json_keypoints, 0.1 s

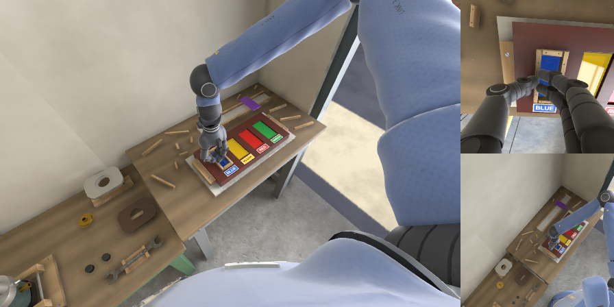R 610 -64 70, 0 0 -100, 44 -90 0, 0, tips 0 -9 176, 15 9 178, -15 9 178. Base. Head -13 53. Camera 127 -21 744, 58 -13 -80, -23 -97 0
{"arm": {"points": [609.4, -64.6, 190.4, 605.2, -55.4, 70.5, 614.0, -73.3, 70.4], "thumb": [0.0, -9.1, 176.2], "index": [15.2, 8.7, 177.6], "middle": [-15.2, 8.5, 178.0]}, "base": [0.0, 0.0, 0.000], "head": [-0.228, 0.926]}

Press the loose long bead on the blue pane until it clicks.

{"arm": {"points": [614.6, -63.2, 195.9, 610.3, -54.2, 75.9, 619.1, -72.1, 75.9], "thumb": [0.0, -10.1, 176.2], "index": [15.2, 7.7, 177.6], "middle": [-15.2, 7.5, 178.0]}, "head": [-0.228, 0.924]}
